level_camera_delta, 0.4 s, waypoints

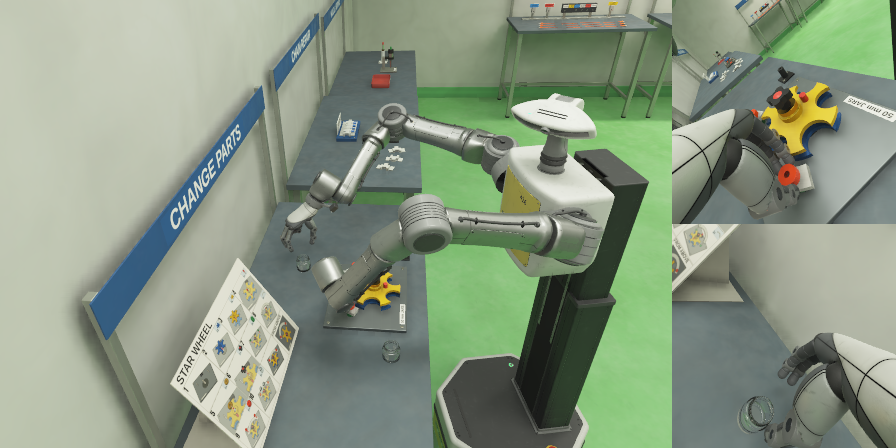R -165 964 1306, 0 100 0, -94 0 -33, 59, tips 12 13 134, 25 89 135, 7 88 136, -11 43 71. L -7 1012 1057, 0 100 0, -33 0 -95, 21, tips 15 -30 133, 25 -69 136, 6 -66 135, -11 -47 60. Base. Camera 1070, -3 56 83, 100 5 0

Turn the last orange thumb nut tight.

R500500500500500500501t500500500i500500500m500500500r500501500 L501500499500500500518t499506500i500490499m501487500r500503506 B500500500
